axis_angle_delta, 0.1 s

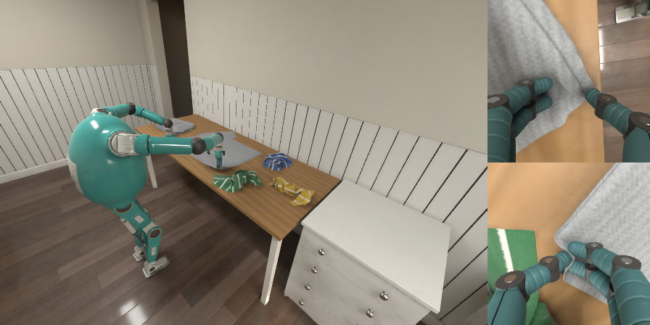R 563 -258 842, 0 0 -100, 71 70 0, 0, tips 0 -6 142, 12 7 144, -12 6 144. L 460 243 819, 1 -1 -100, -98 21 -1, 36, tips 0 27 146, 12 -26 147, -12 -26 147. Base. Camera -240 -1249 1666, 63 58 -52, 70 -71 5

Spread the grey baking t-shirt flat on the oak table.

right position: 0.0 0.0 0.0; thumb: 0.0 2.3 -1.5; index: 0.0 -1.9 -1.0; middle: 0.0 -1.7 -0.9
left position: 0.0 0.0 -0.4; gripper: 3.6; thumb: 0.0 0.0 0.0; index: 0.0 0.0 0.0; middle: 0.0 0.0 0.0
base: 0.0 0.0 0.0
